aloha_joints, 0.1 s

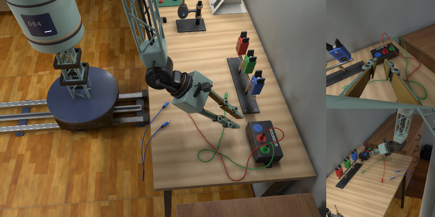R joints -43 65 100 -40 -41 -149, 669 788 97, 22 78 -59, 86 -44 -27, 28. Torso joints 253. Camera 1164 513 920, -56 2 -82, 6 100 -2
[-0.749, 1.126, 1.751, -0.694, -0.722, -2.594, 0.16, 0.253]

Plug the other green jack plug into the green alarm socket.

[-0.801, 1.071, 1.773, -0.601, -0.532, -2.524, 0.16, 0.253]
